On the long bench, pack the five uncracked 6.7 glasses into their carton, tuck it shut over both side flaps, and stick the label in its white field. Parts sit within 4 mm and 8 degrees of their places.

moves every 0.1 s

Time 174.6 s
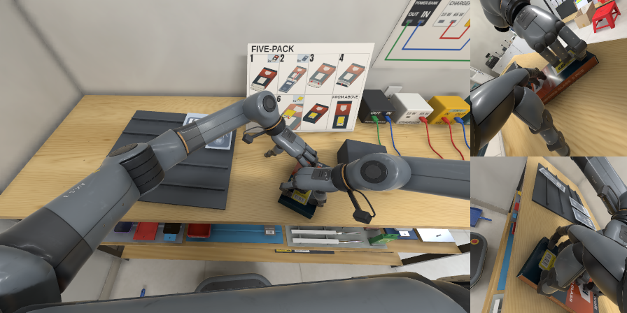C554 R547628304500600500412500548029t517515608i527577608m506544575r487540567e625532246 L544629333513599503415509552096t517528615i531379614m506378616r480378612e450581298 E496553

R500501501 Lm500505501
R500501501
R500501500
R500501500 Lm500505502
hold
hold
Lm500505503
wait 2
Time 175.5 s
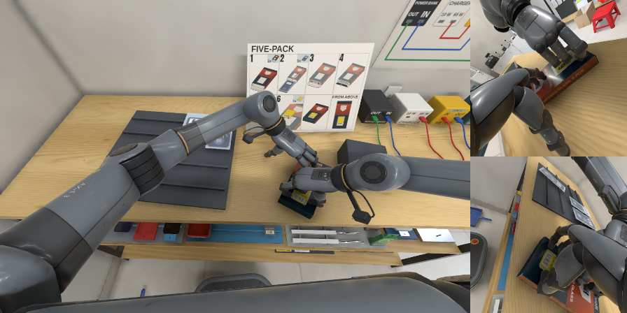C554 R547629304500600500412500548029t517516608i527577608m506544575r487540567e625533246 L544629333512599503415509552096t517528615i531379614m506378615r480378612e450581298 E496553

R500502500499500499500
R500503501498500498500
Rt501500500i500500501
hold
hold
Rt500506500i500496501
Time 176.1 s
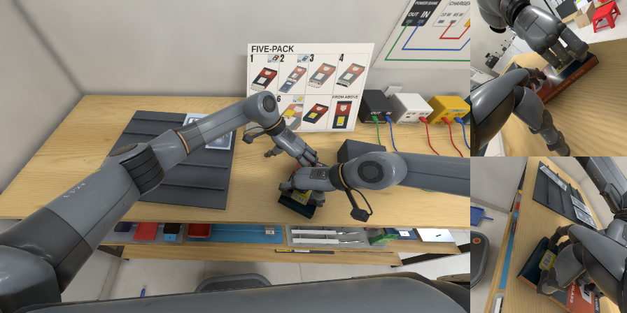C554 R547629304501600499412502548028t518515608i527576608m506544575r487540567e625535247 L544629334512599503415509552096t517528615i531379614m506378615r480378612e450581298 E496553

R502502502499500501500t500511500i499490501
R503501502498500502500t500502500i500499501
Rt500502499i500498500m500500497r500500497
Rt500501499i500498499
Rm500500497r500500497
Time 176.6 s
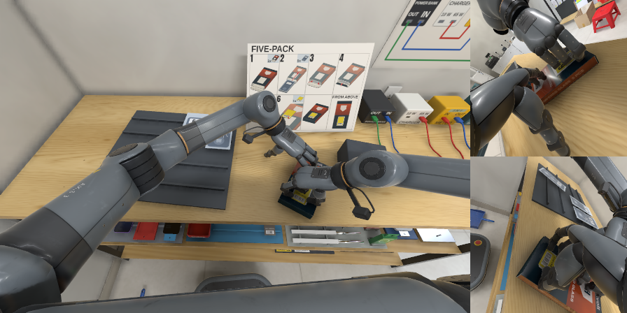C554 R548629304499600497412501548019t518522607i526572608m506544572r487540564e625535247 L544629334512599503415509552096t517528615i531379614m506378615r480378612e450581298 E496553

R501502501t500502500m500500497r500500497
Rt500502500i500496500m500500497r500500497
Rm500500497r500500497
R501501501m500500497r500500497 Lm500506502
Rt500502500m500500497r500501498 Li500501500
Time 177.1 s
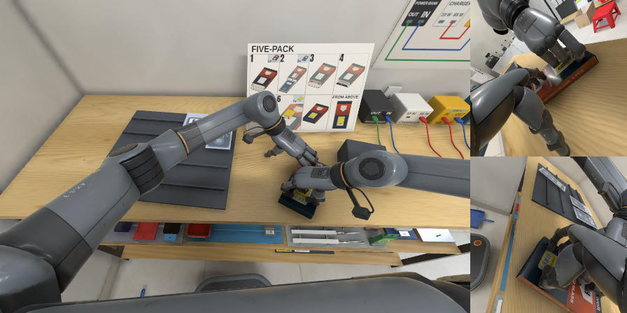C554 R547629304499600497412501548016t518525607i526570608m506544568r487540560e625535247 L544629334512599503415509552096t517528615i531379614m506378615r480378612e451581298 E496553

Ri500496499m500500497
R502502500t500502500r500501499
Rr500501499
hold
Lm500506503
Ri500496499
R501500500 Li500501501
Rt500501500
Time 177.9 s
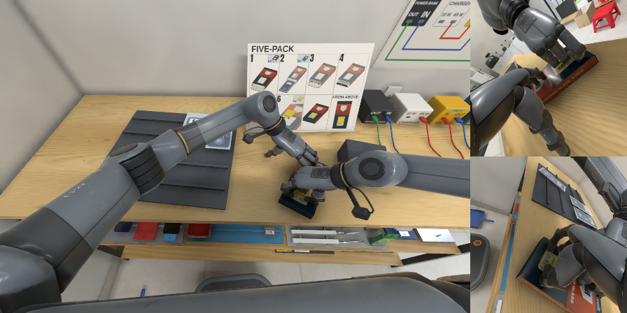C554 R547629304500600497412501548013t518527607i526569608m506544565r487542558e625535247 L544629333512599503415509552096t517528615i531380614m506378615r480378612e451581298 E496553

R502499501
Ri500496500
R501498501i500496499
R500497501t500501500
Rt500502500i500496499
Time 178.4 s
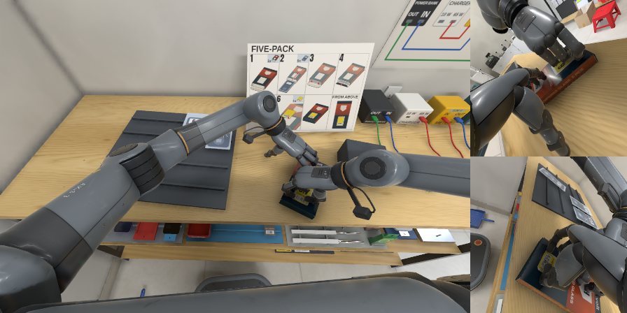C554 R548628304500600497412501548011t518528607i526567609m506544565r487542558e625534246 L544629333512599503415509552096t517528615i531379614m506378615r480378612e450581298 E496553

Rt499498501i500499500m500500506r500499505 Lm500507503
Ri500499500
R500500500m500500506r500499506 L500500500500500500500
Rm500500505r500499505 Lm500507502
Rm500500504
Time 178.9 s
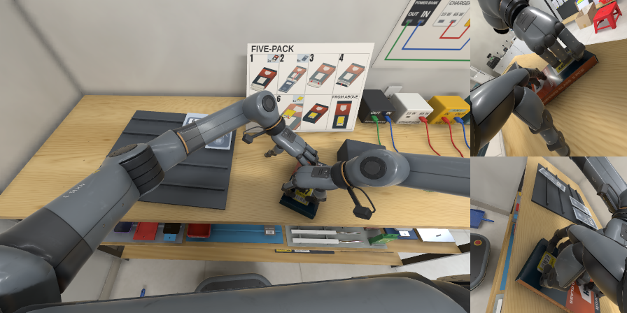C554 R547628304500600497412501548012t517527608i526567609m506544572r487540565e625534246 L544628333513599502415510552096t517528614i531380615m506381617r480378612e450581297 E496553

Li500499500
Lm500503501
Ri500498500 L500502500m500502501
L499504500502500500500
L499505500504500499500m500501500
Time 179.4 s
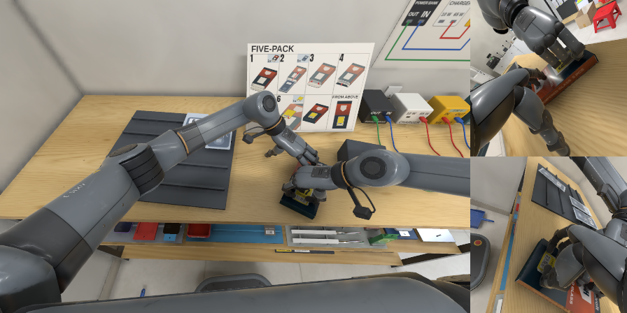C554 R547628304500600497412501548012t517526608i526566609m506544575r487540567e625534246 L544628333514599503415510552096t517528615i531379615m506381616r480378612e450581297 E496553

Ri500499499 L499506500504500499500m500501500
L499506500504500499500m500500501
R501501501 Li500501500m500500501
R502500502 L500505500
R503500503
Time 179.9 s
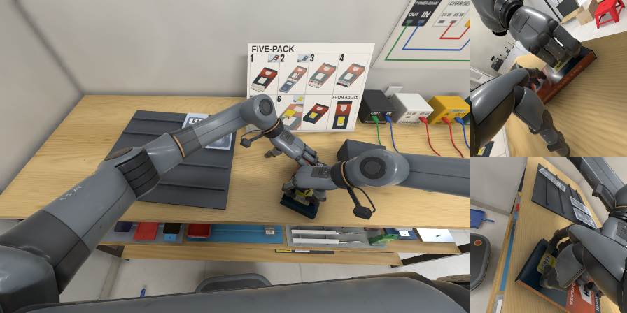C554 R548628304500600497412501548012t517526608i526566609m506544575r487540567e625534246 L545629334518598508416511552096t517528615i531378614m506380616r480378612e448583297 E496553

R503500504 Li500503501m500500501
R503500504
R503500505
hold
hold
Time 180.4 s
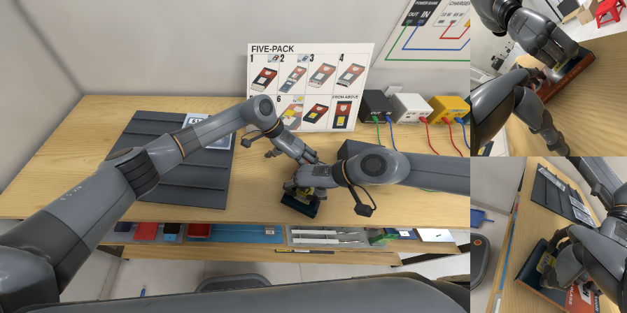C554 R548628305500600497412501548012t517526608i526566609m506544575r487540567e625534247 L545629334517598508415511552096t517528615i531379613m506378615r480378612e448583297 E496553

Li500503502
hold
hold
R501500501
R501498499
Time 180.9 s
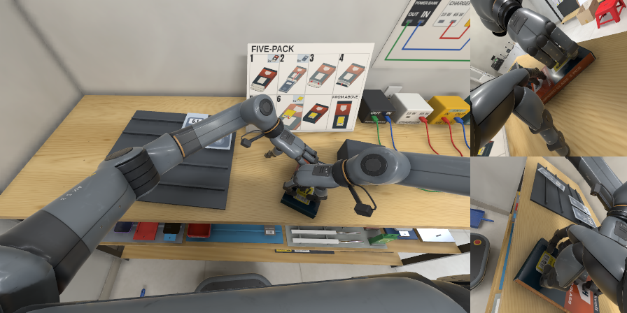C554 R548628305500600497412501548012t517526608i526566609m506544575r487540567e625534246 L545629334517598507415511552096t517528614i531379614m506378616r480378612e448583297 E496553

R501497498 Lm500503501
R501497497
R502497496i500500499 Li500504502
R504497495i500501500
R504497495 L499504500
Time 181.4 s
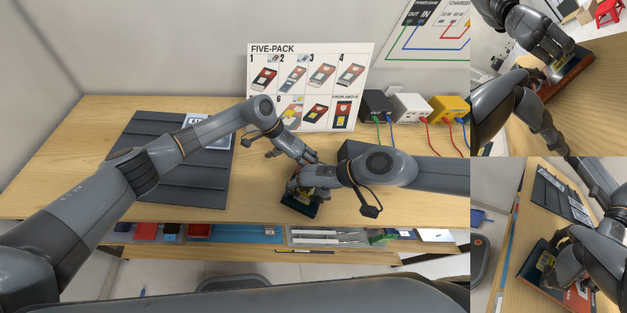C554 R550626304500600497412501548012t517526608i526566608m506544575r487540567e623528245 L545629333518598507416511552096t517528614i531379614m506378615r480378612e447583297 E496553

R504498496
R503499497
hold
hold
R500501501
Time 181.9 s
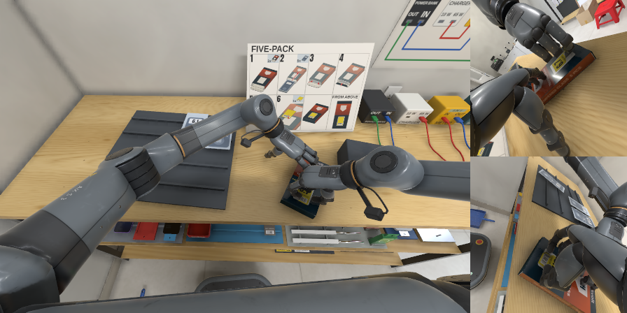C554 R551626303500600497412501548012t517526608i526566609m506544575r487540567e622525245 L545629334517598507416511552096t517528614i531379614m506378615r480378612e448583297 E496553

Li500504502
hold
hold
R502501499 Li500504503m500503501
R504502498
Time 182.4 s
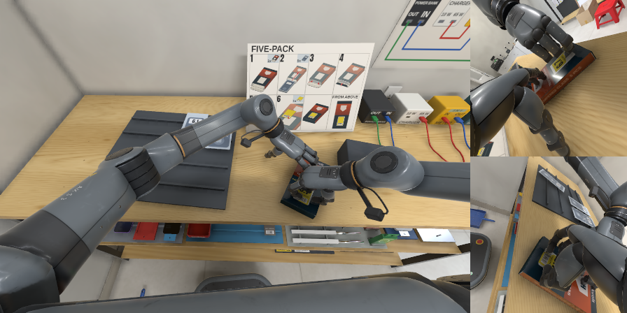C554 R551626302500600497412501548012t517526608i526566609m506544575r487540567e622525245 L545629334517598507416511553096t517528615i531379614m506378615r480378612e448583297 E496553

R503503500
R501503501
R499503502
R498503503 Lm500502500
R497503503
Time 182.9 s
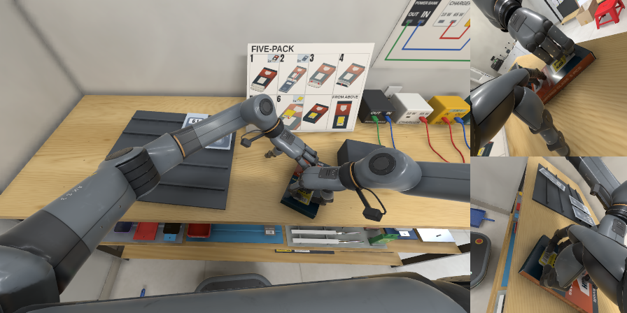C554 R551627303500600497412501548012t517526608i526566609m506544575r487540567e623527245 L545629334517598507416511553096t517528615i531379615m506380615r480378612e448583297 E496553

R497503503
R498502503 Li500504502m500501501
R499501502 Lm500500501
R499501501
hold
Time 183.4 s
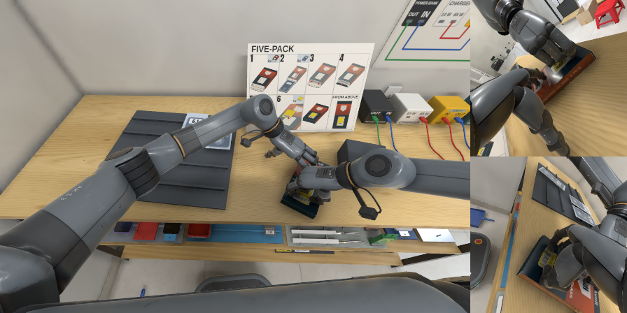C554 R550628304500600497412501548012t517526608i526567609m506544575r487540567e624530246 L545629334518598507416511553096t517528615i531379615m506380616r480378612e448583297 E496553

Li500505501
Lm500499500
hold
hold
R500500500497505501500t500503500i500498501
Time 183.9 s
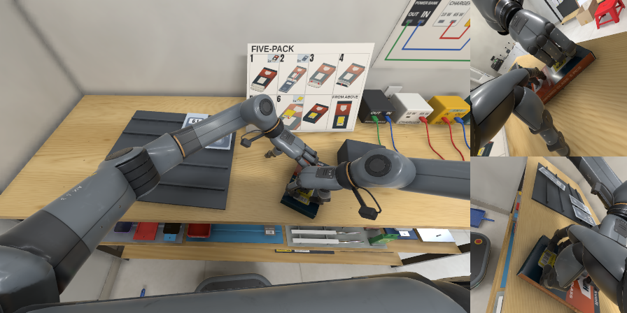C554 R550628304499600496413501549012t517526608i526566609m506544575r487540567e624531246 L545629334517598507416511552096t517528615i531380614m506379615r480378612e448583297 E496553

R499500500494510503500t500505500i499495501
R499500500493511504500i499495500
R499501500492511504500i500496500 Li500504503
R498501500492512503500
R498500500492512502500t500501500i500499500
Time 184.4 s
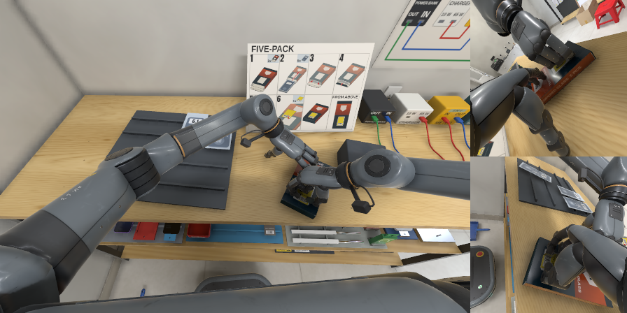C554 R549628303491598483425504566005t517531608i525561609m506544575r487540567e624532246 L545629334517598507416511552096t517528615i531379614m506378615r480378612e448583297 E496553

R499500500492511502500t500498499i500498499
R500500500493510502500t501501499i500496498m500500498r500500498
R500500500496506501500t500499500i500499500m500499500r500501500
Rt500502499i500498499m500500499
Rt499501500i500502500m500500501r500500501
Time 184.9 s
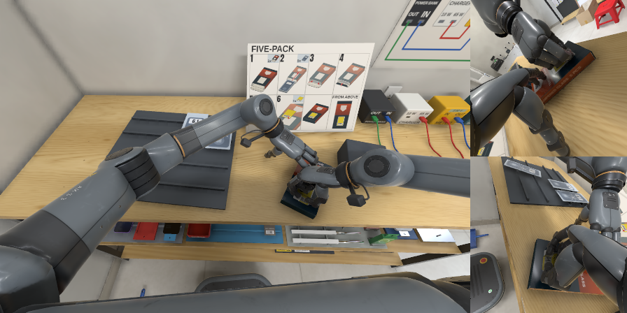C554 R549628303487596477433509574003t517532607i525559609m506544574r487541566e625532246 L545629334517598507416511552096t517528615i531379614m506378615r480378612e448583297 E496553

R500500500500500500500t500501500i500502500
hold
hold
R499501501t500502500i500498500
R498502501t500505500i500500501 Lm500501501
